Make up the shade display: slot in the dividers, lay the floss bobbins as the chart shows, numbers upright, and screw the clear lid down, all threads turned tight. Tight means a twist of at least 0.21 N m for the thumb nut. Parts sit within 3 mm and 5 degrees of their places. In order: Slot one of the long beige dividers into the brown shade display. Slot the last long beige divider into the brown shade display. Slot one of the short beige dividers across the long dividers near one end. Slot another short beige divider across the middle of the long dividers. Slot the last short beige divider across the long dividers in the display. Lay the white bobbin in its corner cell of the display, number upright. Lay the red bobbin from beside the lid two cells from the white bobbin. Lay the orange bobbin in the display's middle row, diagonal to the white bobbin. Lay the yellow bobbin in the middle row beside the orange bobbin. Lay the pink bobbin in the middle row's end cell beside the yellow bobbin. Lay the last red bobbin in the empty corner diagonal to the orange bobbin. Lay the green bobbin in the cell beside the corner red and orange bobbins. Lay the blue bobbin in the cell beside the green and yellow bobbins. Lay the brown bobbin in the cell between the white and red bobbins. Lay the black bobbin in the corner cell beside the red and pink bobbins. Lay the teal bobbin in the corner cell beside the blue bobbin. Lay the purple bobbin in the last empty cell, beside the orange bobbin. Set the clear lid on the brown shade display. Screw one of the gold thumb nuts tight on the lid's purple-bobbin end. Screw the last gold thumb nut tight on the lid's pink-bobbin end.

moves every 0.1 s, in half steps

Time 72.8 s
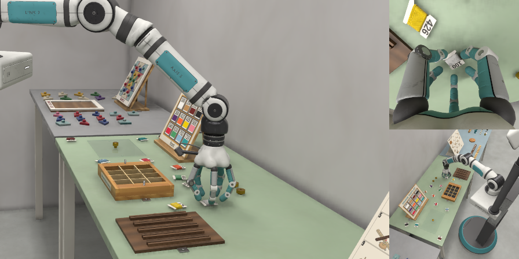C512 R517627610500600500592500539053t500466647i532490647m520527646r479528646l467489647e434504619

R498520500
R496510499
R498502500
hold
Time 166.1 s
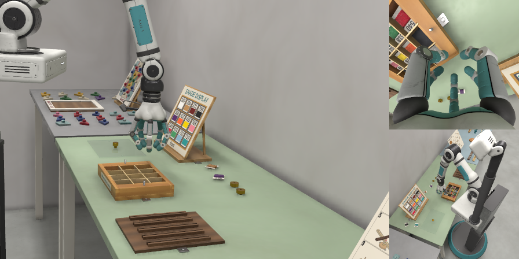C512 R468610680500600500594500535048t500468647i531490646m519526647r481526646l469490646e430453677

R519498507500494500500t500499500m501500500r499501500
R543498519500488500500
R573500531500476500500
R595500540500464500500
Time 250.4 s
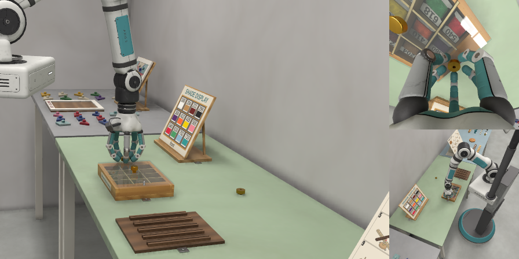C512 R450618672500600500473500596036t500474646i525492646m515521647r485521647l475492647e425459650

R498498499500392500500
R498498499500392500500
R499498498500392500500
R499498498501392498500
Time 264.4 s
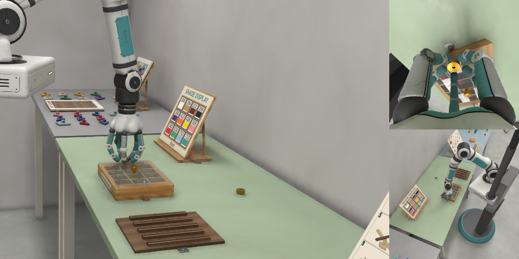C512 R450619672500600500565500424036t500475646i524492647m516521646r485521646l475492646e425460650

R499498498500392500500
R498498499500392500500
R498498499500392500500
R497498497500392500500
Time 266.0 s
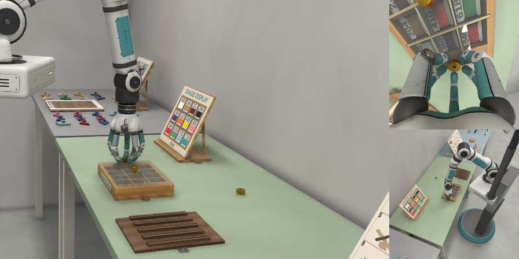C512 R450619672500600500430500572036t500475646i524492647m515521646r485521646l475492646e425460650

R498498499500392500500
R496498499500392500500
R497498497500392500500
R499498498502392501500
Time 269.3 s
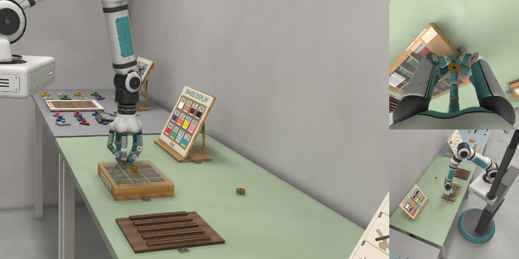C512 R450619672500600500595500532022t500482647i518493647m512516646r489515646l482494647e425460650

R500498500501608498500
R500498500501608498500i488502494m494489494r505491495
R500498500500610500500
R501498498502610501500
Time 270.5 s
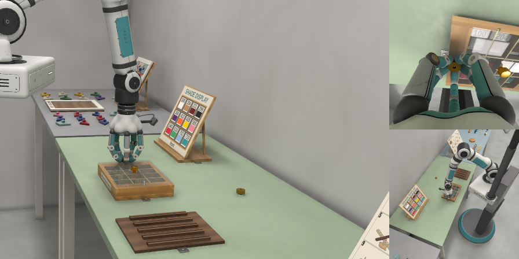C512 R450619672500600500457500410022t500482647i518493647m512516646r489515646l482494646e425460650

R499498498500520500500t500511494m492490494r504491495
hold
hold
R499498498500498500500t500508496i491501496m495493496r503494497l509502496
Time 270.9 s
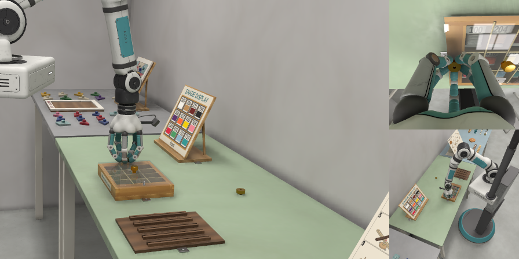C512 R450619672500600500444500417022t500482647i518493647m512516646r489515646l482494646e425460650

R499498498500494500500t500502499i497500499m499498499r501498499l503501499
R499498498500492500500t500499500i501500500m501500500r500501500l499500500
R499498498500488500500m501500500
R499498498500470500500t500499500m501500500r500501500
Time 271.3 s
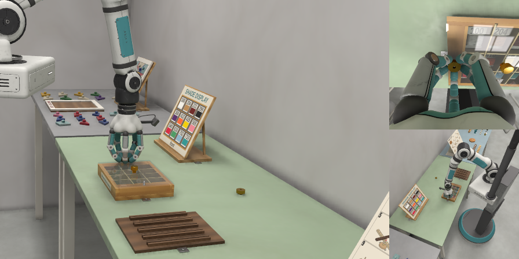C512 R450619672500600500449500414025t500480647i519493647m513517647r488517646l481494647e425460650

R499498498500448500500i501499500m501501500r500501500l499500500
R499498498500422500500t500497500i503498500m502503500r498503500l497500500
R499498498500402500500t500494499i506497499m503505499r496505499l494499499
R499498498500394500500i505499500m502503500r496505500l495498500
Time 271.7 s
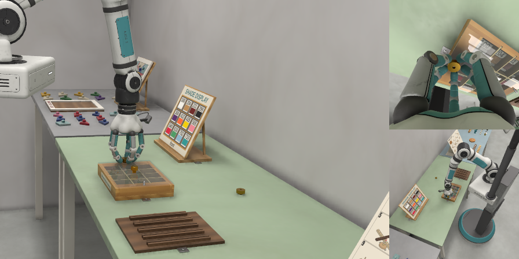C512 R450619672500600500501500400031t500477647i522492647m515519647r486519646l478493647e425460650

R498498499500392500500i503500500m501502500r498503500l497499500
R498498499502392501500r500500501
R499498498502392501500
R497498497500392500500
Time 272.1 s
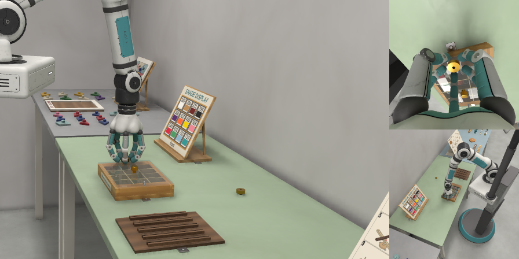C512 R450619673500600500565500424037t500474646i525492647m516521647r484522647l475492647e425460650

R497498497500392500500
R499498498500392500500
R499498498500394500500
R498498499500394500500
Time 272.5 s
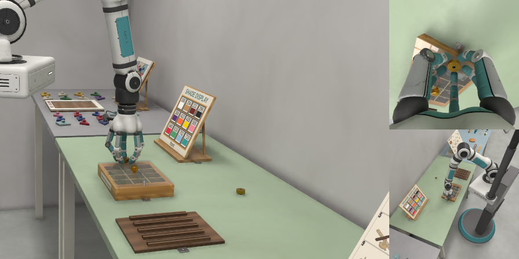C512 R450619672500600500600500504036t500474646i525492647m516521647r485521647l475492647e425460650

R498498499500392500500
R499498498500392500500
R499498498500392500500
R499498498500392500500
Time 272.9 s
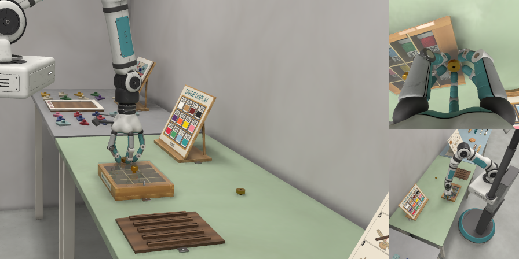C512 R450619672500600500567500574036t500474646i525492647m516521647r485521647l475492647e425460650

R499498498500392500500
R499498498500392500500
R499498498500392500500
R498498499500392500500
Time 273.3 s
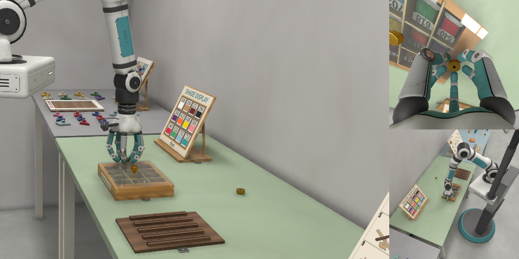C512 R450619672500600500493500600036t500474646i525492647m516521647r485521647l475492647e425460650

R498498499500392500500
R499498498500392500500
R497498497500392500500
R497498497502392501500
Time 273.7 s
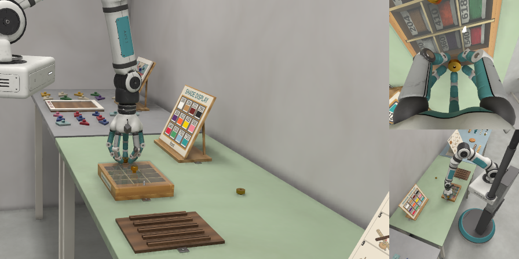C512 R450619672500600499423500564036t500474646i525492647m516521647r485521647l475492647e425460650

R499498498502392501500
R499498498500392500500
R499498498500392500500
R498498499500406500500
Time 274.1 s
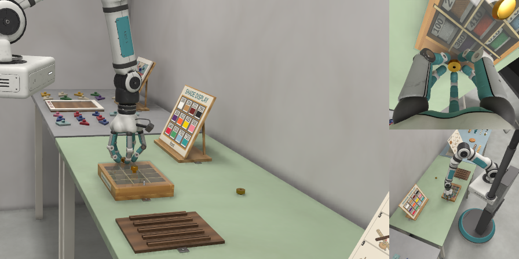C512 R450619672500600500401500489036t500474646i525492647m516521647r485521647l475492647e425460650

R499498498501424498500
R499498498501452498500
R499498498500480500500
hold
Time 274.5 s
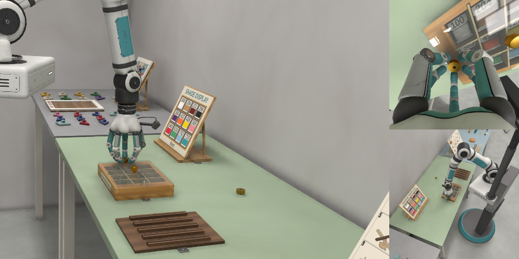C512 R450619672500600500412500453036t500474646i525492647m516521647r485521647l475492647e425460650

hold
R498498499500504500500t500501500i498501500m499499500r502498500l502500500
R498498499500506500500t500504500i495502500m497496500r503495500l505501500
R499498498500508500500r503495500
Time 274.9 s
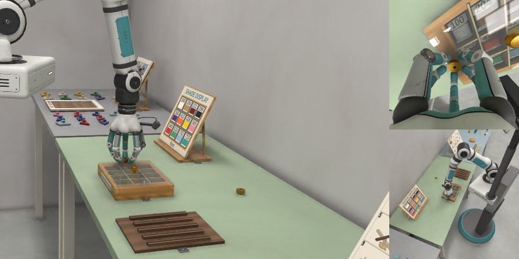C512 R450619673500600499411500454035t500475646i524492647m515521647r485520647l476492647e425460650

R497498497502512501500t500504501i495502500m497496500r504495500l505502500
R497498497502530501500t500504501i495502500m497496500r504495500l505502500
R499498498500550500500t500505500i499500500m497496500r504495499l505502500
R499498498500574500500t500506500m499500500r501499499l501500500
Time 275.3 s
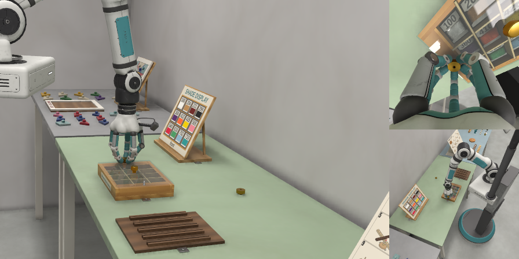C512 R450619672499600500403499475024t500480647i520494648m513516647r489516648l480495648e425460650

R499500498501592498500t500504498i494502497m496496497r504494496l506501497
R499500498500602500500t500508495i485505493m491490493r508487492l513503493
R498498499500604500500t500513492i479507488m487484488r512481487l520505488
R499498498500604500500t500514492i479507488m486484488r513481487l521506487
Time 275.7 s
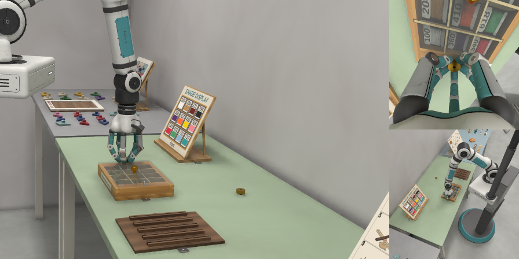C512 R450619672500600500411500546021t500482647i518494647m512515646r490515647l482495647e425460650

R499498498500604500500
R499498498500604500500m487485489
R499496498500604500500
R498496499500604500500l520505488
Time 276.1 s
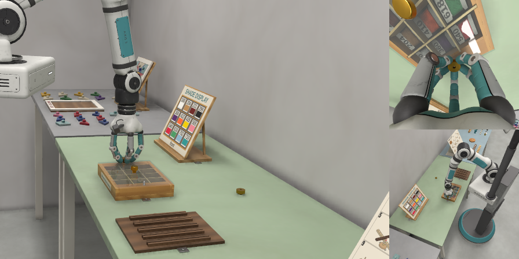C512 R450619672500600500468500595021t500482646i518495647m512514646r490515647l482495647e425460650

R498498499500604500500
R499496498500602500500
R499496498500602500500
R498496499500604500500
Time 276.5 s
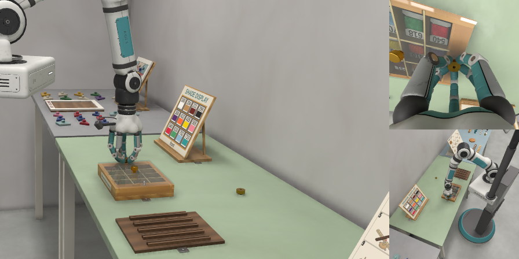C512 R450619672500600500542500591020t500482647i518494647m512514646r490514647l482495647e425460650

R498496499500604500500
R498496499500604500500
R498496499500604500500
R498496499501604498500t500513493i482506489m487488490r511484489l519505489
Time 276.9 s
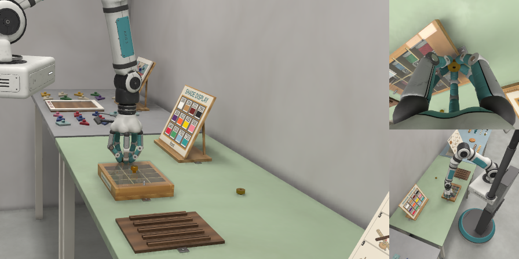C512 R450619672500600499594501535020t500482647i518494647m512514646r490515647l482495647e425460650

R498496499501604498500t500514492i480506488m486486489r512482488l520505488
R498496499502604501500l521505488
R498496499502600501500
R498496499500590500500
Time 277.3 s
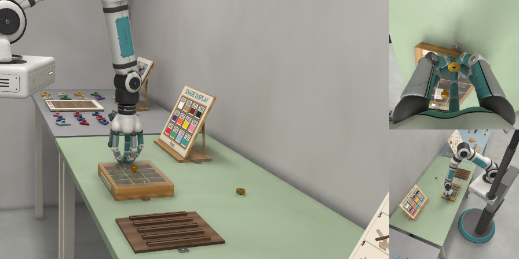C512 R450619672500600500592500461021t500482646i518494647m512514646r490515647l482495647e425460650

R498496499500580500500
R500496500501576498500
R500496500501576498500i481509488m482488488r509479487l520502488
R500496500500576500500i482511488m481489488r508479487
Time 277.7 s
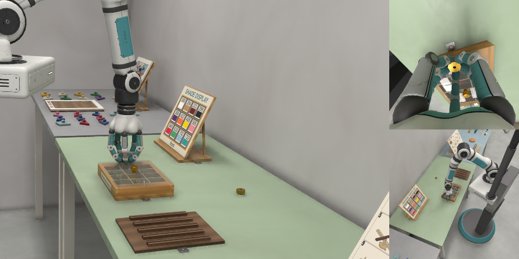C512 R450619672500600500557500417022t500481646i516491646m515512646r493517647l482498646e425460650

R501496498500576500500i483512489m479490489r506478488l521499489
R499496498500578500500i486515490m479491489r504476488l522496489
R498496499502568499500i488518490m482490489r502475487l523493488
R498496499502540499500i489519490r500474487l523492488
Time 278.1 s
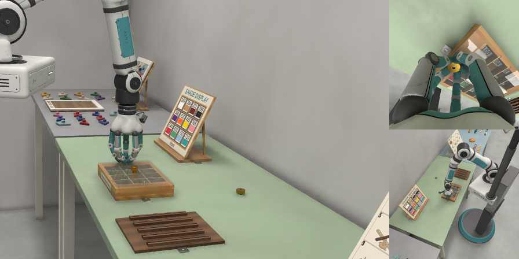C512 R450619672500600500507500400020t500482646i513489646m512513646r496518646l481500646e425460650

Ri489520490r499473487l523491488
R498496499500504500500i489521490m481491489r498472487l524490488
hold
hold
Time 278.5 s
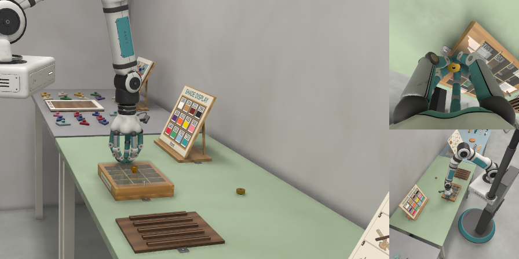C512 R450619672500600500501500400020t500482646i514490646m512513646r496518647l481498646e425460650

Rt500509495i491513493m490492493r500481492l517497492
Rt500502499i498503499m497498499r500495499l504499499
Rt500499500i500499500m501500500r500501500l500501500
Ri501500500m500501500r499500500l499500500
Rt500499499r499500499
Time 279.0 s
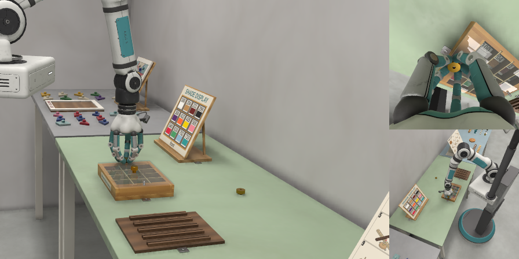C512 R450619673500600500500500400025t500480646i515488646m514514646r496521647l479498647e425460650

Ri501501499m500501499r498500499l500499499
R497498497t500496500i504500499m501503499r497501499l497498499
Rt500493501i510500500m503507500r491505500l494495500
Ri509501501m502507501r490505500l494494500
Ri507502501m501505501r491501500l497496500
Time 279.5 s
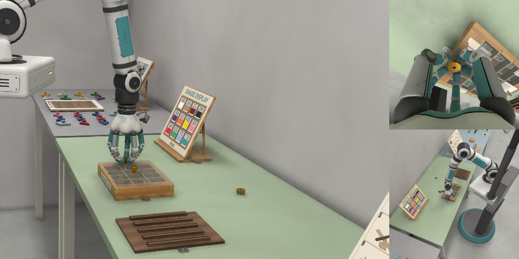C512 R450619672500600500500500400036t500474647i522489646m516520646r489524646l475494646e425460650

Ri503502501l499498500
Rr498498500
R499492498i501501500
R501470496500498500500r500499500
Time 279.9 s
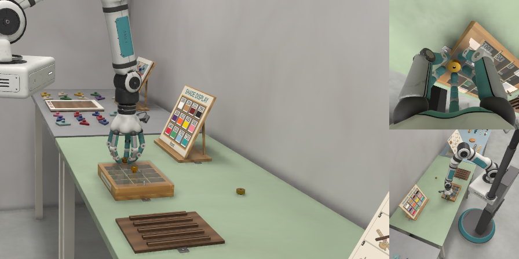C512 R450619672500600500500500400038t500473647i525491647m516521647r484523646l474492646e425460650

R517454490500488500500
R558462476500464500500l500499500
R592482464500440500500
R601494461500426500500
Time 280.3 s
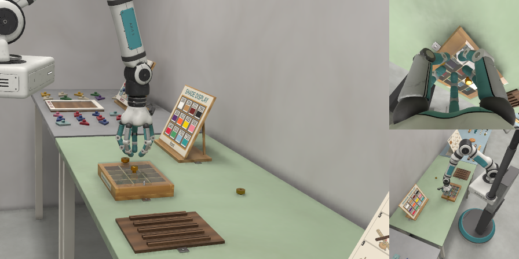C512 R461612668500600500525500403038t500473647i526491646m516522647r484522646l474492646e428456643

R595496463500420500500
R586498465500418500500
R581498466501414498500
R581498468501412498500
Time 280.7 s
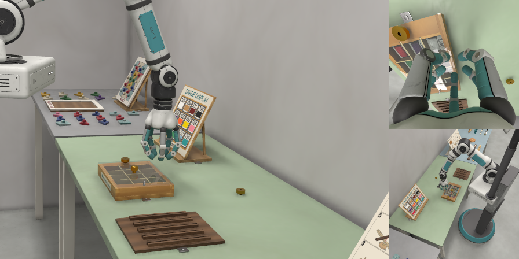C512 R481612661499600500576501435038t500473647i526491646m516522647r484522646l474492646e436461636

R579498469501412498500
R577498468501412498500
R577498468499410498500
R577498468498410499500
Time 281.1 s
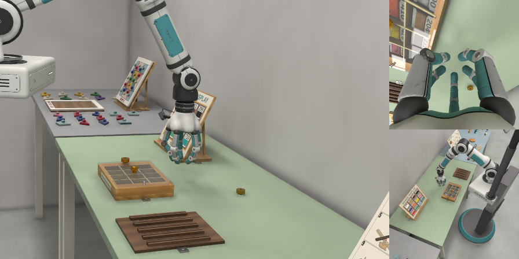C512 R498612654500600500600500495038t500473647i526491646m516522647r484522646l474492646e442467631

R579498469500410500500
R581498468501410498500
R583498466501408498500
R588496465500408500500
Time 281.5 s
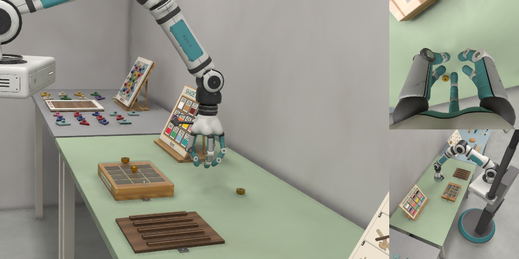C512 R516612648500600500581500558038t500473647i526491646m516522647r484522646l474492646e449475626

R593500462500410500500
R600506458501412498500
R595516461501422498500
R570528471501442498500
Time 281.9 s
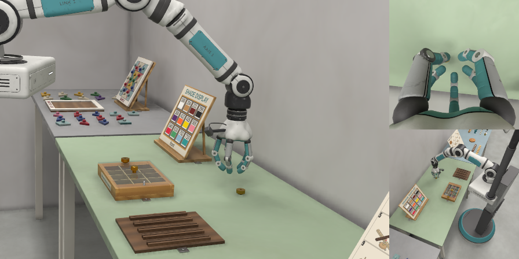C512 R537614639499600500531500595038t500473647i526491646m516522647r484522646l474492646e456491621

R538532483501464498500
R514518493501484498500
hold
hold
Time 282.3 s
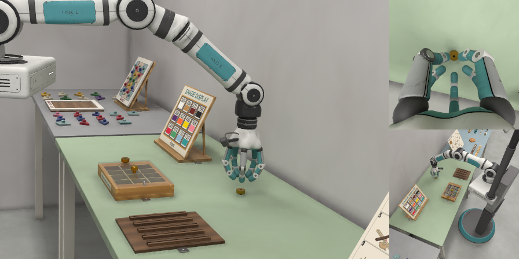C512 R542618637499600500515500599038t500473647i526491646m516522647r484522646l474492646e458500620

hold
R497522497
R497542495
R495546495
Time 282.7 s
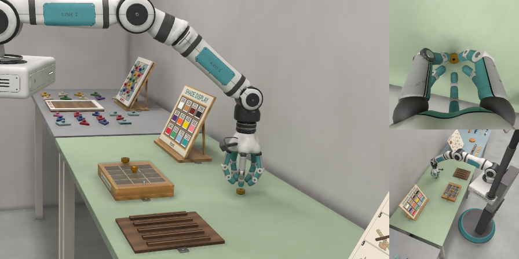C512 R542623637499600500515500599038t500473647i526491646m516522647r484522646l474492646e459504620

R497534497
R496522499
R498512499
hold
